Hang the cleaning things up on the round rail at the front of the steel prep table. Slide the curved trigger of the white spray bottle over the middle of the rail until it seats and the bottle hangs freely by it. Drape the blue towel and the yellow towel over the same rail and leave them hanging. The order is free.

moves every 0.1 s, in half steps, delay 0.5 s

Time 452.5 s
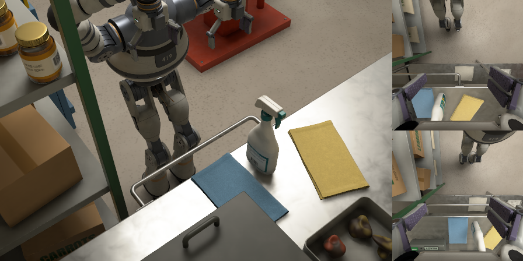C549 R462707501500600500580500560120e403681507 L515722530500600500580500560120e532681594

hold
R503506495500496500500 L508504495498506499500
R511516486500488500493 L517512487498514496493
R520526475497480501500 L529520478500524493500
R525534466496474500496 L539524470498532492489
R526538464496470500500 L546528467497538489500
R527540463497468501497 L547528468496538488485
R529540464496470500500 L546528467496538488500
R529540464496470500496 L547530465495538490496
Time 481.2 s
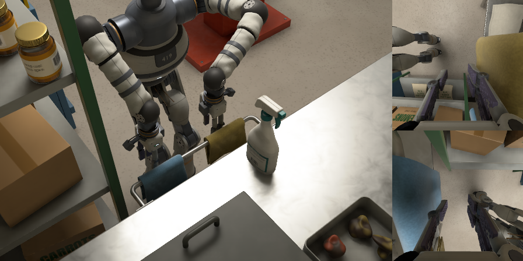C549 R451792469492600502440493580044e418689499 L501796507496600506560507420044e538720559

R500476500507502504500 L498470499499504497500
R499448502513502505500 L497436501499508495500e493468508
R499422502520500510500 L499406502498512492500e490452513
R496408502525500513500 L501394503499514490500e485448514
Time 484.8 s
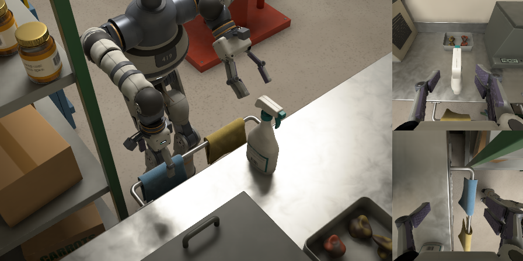C549 R464752437500600500440500580110e426698493 L529709465547564439421500439075e517694563

L527526474498502496480
L533536464
L529536464498500499473
L520528470
L514518480
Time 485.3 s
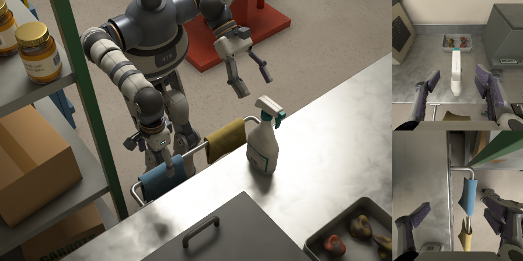C549 R464752437500600500440500580110e426698493 L529708465546563438420500440075e517695563

L508510491
hold
hold
L498500499500500500460
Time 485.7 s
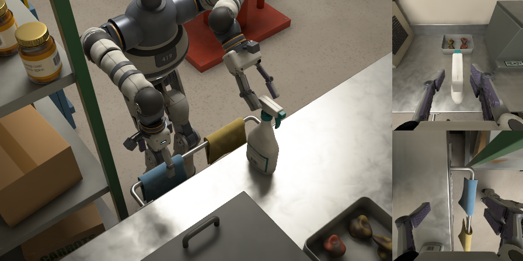C549 R464752437500600500440500580110e426698493 L536715458547562437420500440048e516700558

L500500500500500500460
L500500500500500500460
hold
L500500500500500500460
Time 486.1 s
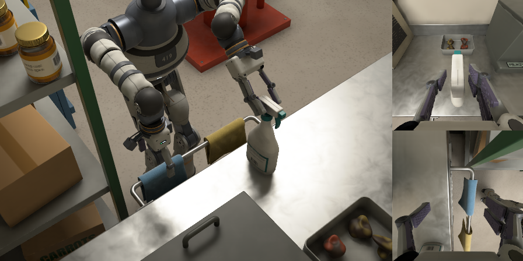C549 R464752437500600500440500580110e426698493 L537717456547562437420500440048e516702556

L498500499500500500471
hold
hold
L500500500
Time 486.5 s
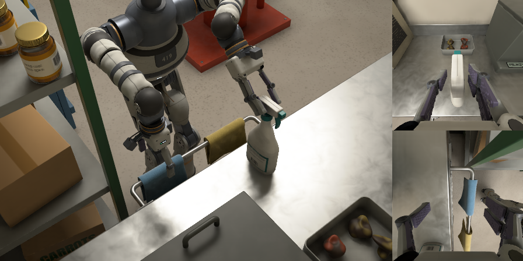C549 R464752437500600500440500580110e426698493 L537717456547561437420500440039e516702556

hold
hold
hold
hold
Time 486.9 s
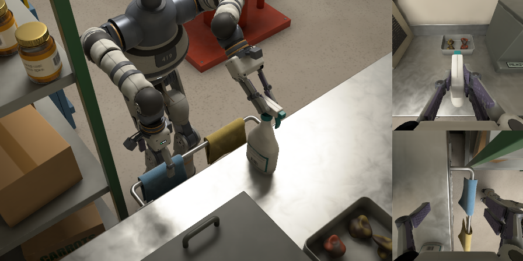C549 R464752437500600500440500580110e426698493 L537717456547561437420500440024e515702556

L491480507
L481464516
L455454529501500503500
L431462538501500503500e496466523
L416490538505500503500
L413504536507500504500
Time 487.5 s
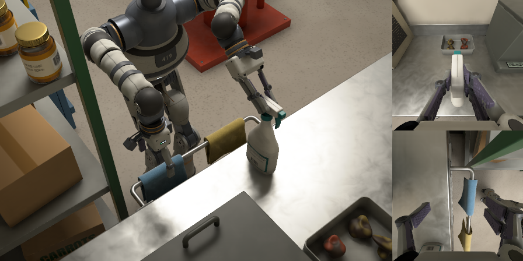C549 R464752437500600500440500580110e426698493 L537717456547562437420500440024e515702556

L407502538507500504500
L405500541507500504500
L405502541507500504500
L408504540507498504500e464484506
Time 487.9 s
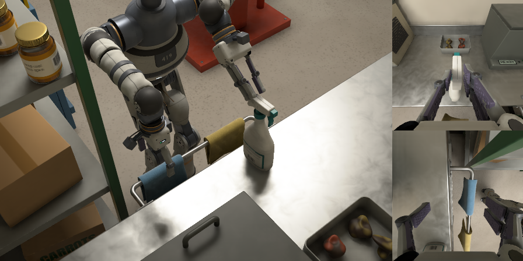C549 R464752437500600500440500580110e426698493 L526709462546563437419500441026e514697560

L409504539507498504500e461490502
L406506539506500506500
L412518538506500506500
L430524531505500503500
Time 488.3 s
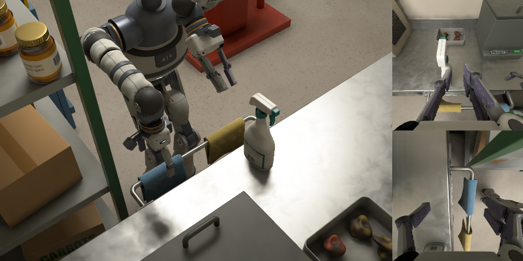C549 R464752437500600500440500580110e426698493 L508709470545566439419500441026e510691563

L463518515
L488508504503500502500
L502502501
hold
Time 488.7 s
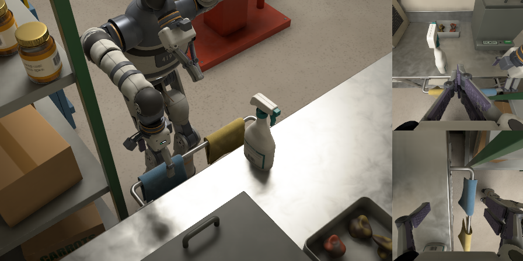C549 R464752437500600500440500580110e426698493 L489710478543569441420500441000e503688565

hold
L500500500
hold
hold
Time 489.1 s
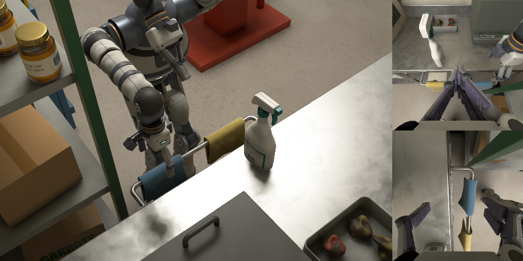C549 R464752437500600500440500580110e426698493 L483712481542570443420500440000e499687566

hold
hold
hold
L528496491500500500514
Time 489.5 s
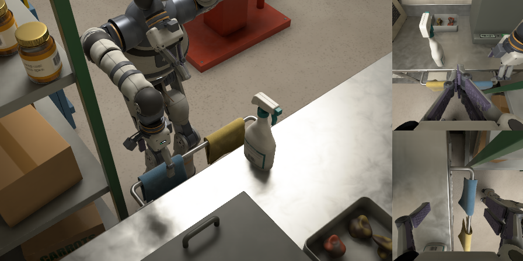C549 R464752437500600500440500580110e426698493 L483713481542571443420500440000e499687566

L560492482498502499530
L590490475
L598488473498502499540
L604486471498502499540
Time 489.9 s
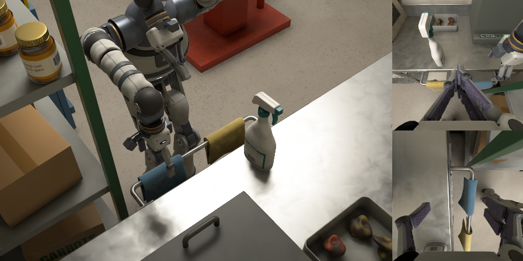C549 R464752437500600500440500580110e426698493 L483713481542571443420500440000e499687566

L605486469497504498540e551518496
L607488469497504498537
L604488471497502498529
L584488476497502498500
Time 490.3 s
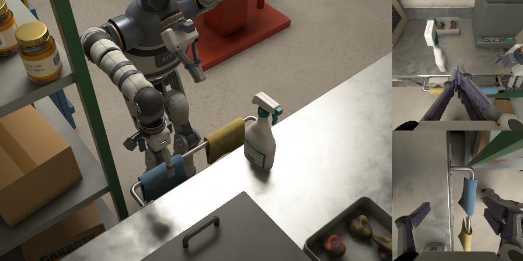C549 R464752437500600500440500580110e426698493 L496711477542570442419500441000e504687566

L562490481
L537494489
L516498493
L504498498
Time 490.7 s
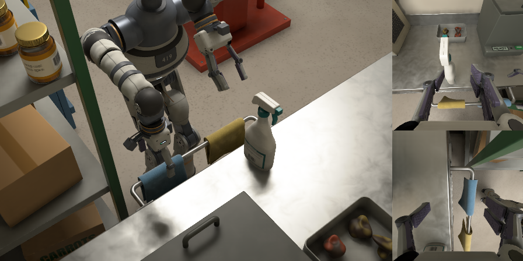C549 R464752437500600500440500580110e426698493 L517709471541569441418500443068e514691565

hold
hold
hold
L508514486498494499497
